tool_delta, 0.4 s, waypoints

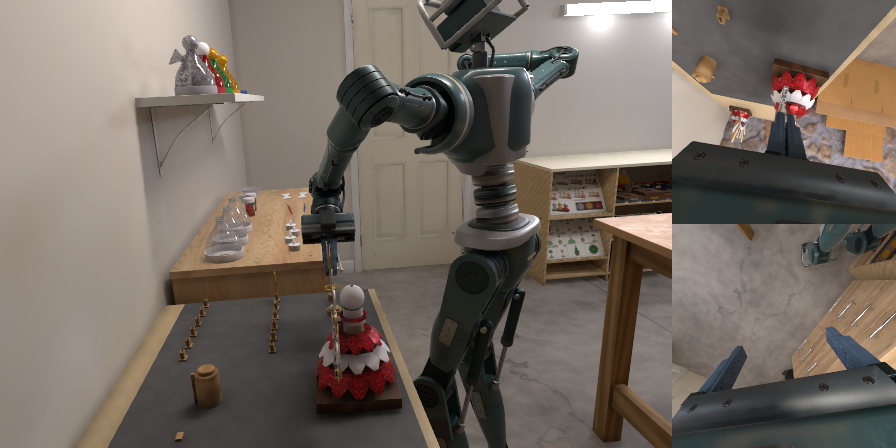R 453 120 1691, 0 100 0, -64 0 -77, 110. L -27 330 876, 3 66 -75, 100 0 5, 1. Base. Camera 1306, -1 26 96, 100 5 0

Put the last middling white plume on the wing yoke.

R500500500 L500501509500500500499 B500500500
